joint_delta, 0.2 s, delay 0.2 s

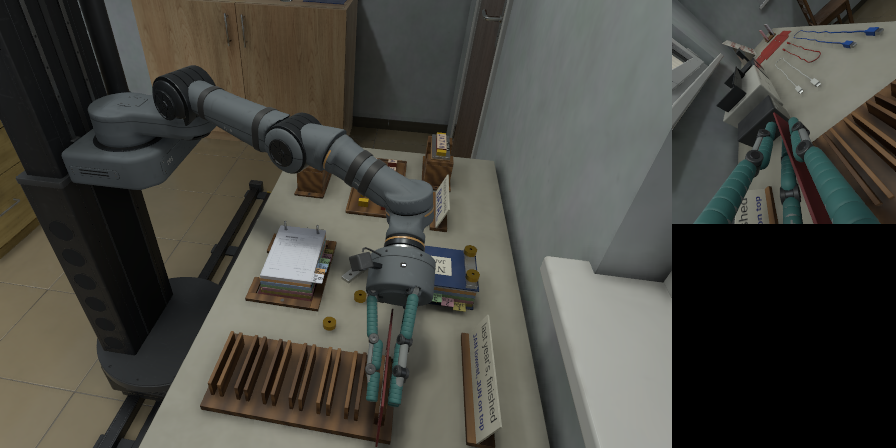R joints 1 24 86 22 -91 72 -102, 687 -489 103, -1 -91 -42, -100 1 0, 24. Torso joints 655. Base. Camera 664 -827 655, -12 77 -62, 99 17 2

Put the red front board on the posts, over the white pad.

R508490497501503504492476 B500500500
